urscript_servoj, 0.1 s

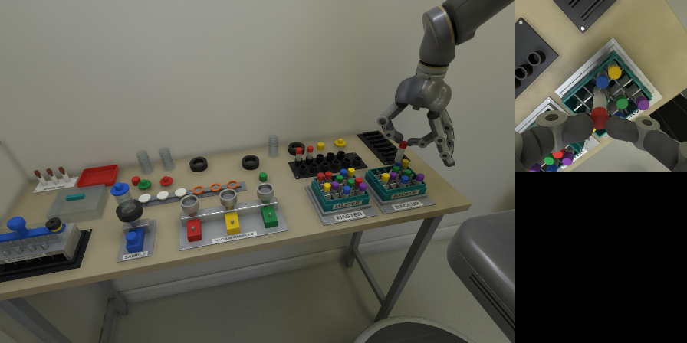R joints -69 12 -63 129 1 54 116, 442 71 140, 1 1 -100, -69 -72 -1, 10, tips 0 -19 158, 30 100 173, 0 14 160, -30 107 171. Torso joints 722. Base. Camera -103 547 554, 77 -12 -62, -18 -98 -4
servoj([-1.2059, 0.2023, -1.1013, 2.2473, 0.0135, 0.9431, 2.0187])
rq_move(238)
set_thumb([0.000, -0.019, 0.158])
set_index([0.030, 0.100, 0.173])
set_middle([0.000, 0.014, 0.160])
set_ring([-0.030, 0.107, 0.171])
set_torso([0.722])
set_base([0.000, 0.000, 0.0000])

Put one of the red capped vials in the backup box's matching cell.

servoj([-1.2471, 0.1071, -1.1722, 2.3328, -0.0940, 0.8975, 2.0761])
rq_move(255)
set_thumb([0.000, -0.016, 0.157])
set_middle([0.000, 0.009, 0.158])
set_ring([-0.030, 0.112, 0.168])
